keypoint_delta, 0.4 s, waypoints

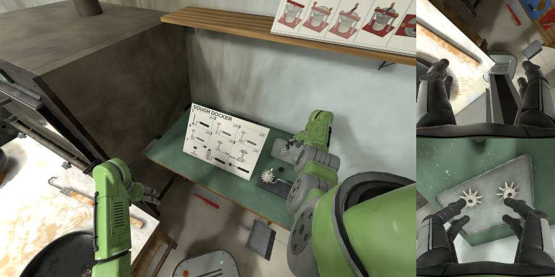R 498 738 531, 3 100 6, -65 -3 76, 67, tips 18 -42 147, 18 41 147, -18 41 147, -18 -41 147. L -284 681 224, 0 100 0, 97 0 24, 126, tips 18 74 147, 18 -74 147, -18 -74 147, -18 74 147. Base. Camera 810, 0 77 64, 100 0 0

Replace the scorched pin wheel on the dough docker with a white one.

R449508535548493548484496513t500494500i500508500m500507500r500492500 L500500500499500500499501500 B500500500
